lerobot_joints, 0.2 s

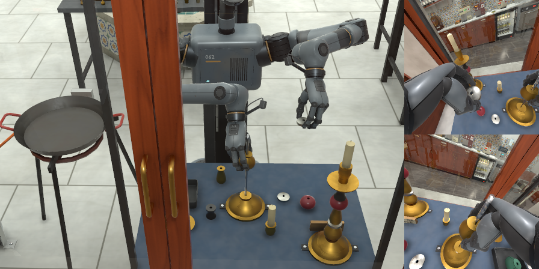R joints 82 36 -54 83 -129 84 -95, 636 53 221, 11 29 -95, 94 -35 0, 50, tips 15 9 124, 26 75 124, 6 76 125, -14 43 56. L joints 104 93 -80 120 86 -68 80, 590 234 353, 11 -30 -95, -94 -35 0, 36, tips 17 -19 123, 26 -71 124, 6 -72 125, -14 -43 56. Torso joints 521. Base. Camera 1890 -47 1314, -79 -3 -61, -1 100 -3
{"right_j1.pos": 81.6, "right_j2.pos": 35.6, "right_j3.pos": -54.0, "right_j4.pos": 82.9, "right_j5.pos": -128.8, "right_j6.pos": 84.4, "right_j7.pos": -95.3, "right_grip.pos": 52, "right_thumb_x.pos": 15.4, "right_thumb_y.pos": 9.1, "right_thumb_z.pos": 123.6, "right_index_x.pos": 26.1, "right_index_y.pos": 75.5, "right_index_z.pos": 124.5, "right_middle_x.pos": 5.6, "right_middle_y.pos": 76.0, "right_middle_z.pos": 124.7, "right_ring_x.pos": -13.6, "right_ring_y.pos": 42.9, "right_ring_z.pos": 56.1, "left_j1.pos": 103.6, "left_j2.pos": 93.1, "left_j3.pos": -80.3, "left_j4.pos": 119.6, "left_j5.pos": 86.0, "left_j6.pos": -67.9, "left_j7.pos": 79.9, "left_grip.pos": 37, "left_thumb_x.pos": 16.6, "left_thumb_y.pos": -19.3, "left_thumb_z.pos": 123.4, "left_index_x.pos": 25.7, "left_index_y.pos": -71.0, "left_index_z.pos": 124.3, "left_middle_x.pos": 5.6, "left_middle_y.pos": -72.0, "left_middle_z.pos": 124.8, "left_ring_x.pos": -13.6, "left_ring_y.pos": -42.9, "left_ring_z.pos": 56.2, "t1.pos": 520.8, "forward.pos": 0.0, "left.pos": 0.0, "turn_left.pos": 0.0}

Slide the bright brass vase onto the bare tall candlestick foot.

{"right_j1.pos": 78.0, "right_j2.pos": 35.2, "right_j3.pos": -57.0, "right_j4.pos": 83.9, "right_j5.pos": -131.8, "right_j6.pos": 80.6, "right_j7.pos": -92.8, "right_grip.pos": 37, "right_thumb_x.pos": 16.5, "right_thumb_y.pos": 26.8, "right_thumb_z.pos": 121.9, "right_index_x.pos": 25.3, "right_index_y.pos": 68.5, "right_index_z.pos": 123.5, "right_middle_x.pos": 5.6, "right_middle_y.pos": 68.0, "right_middle_z.pos": 123.1, "right_ring_x.pos": -13.4, "right_ring_y.pos": 42.5, "right_ring_z.pos": 56.5, "left_j1.pos": 103.6, "left_j2.pos": 93.1, "left_j3.pos": -80.3, "left_j4.pos": 119.6, "left_j5.pos": 86.0, "left_j6.pos": -67.8, "left_j7.pos": 79.9, "left_grip.pos": 22, "left_thumb_x.pos": 18.0, "left_thumb_y.pos": -35.3, "left_thumb_z.pos": 120.4, "left_index_x.pos": 25.8, "left_index_y.pos": -63.4, "left_index_z.pos": 122.9, "left_middle_x.pos": 5.6, "left_middle_y.pos": -62.7, "left_middle_z.pos": 122.5, "left_ring_x.pos": -13.5, "left_ring_y.pos": -42.9, "left_ring_z.pos": 56.1, "t1.pos": 520.9, "forward.pos": 0.0, "left.pos": 0.0, "turn_left.pos": 0.0}
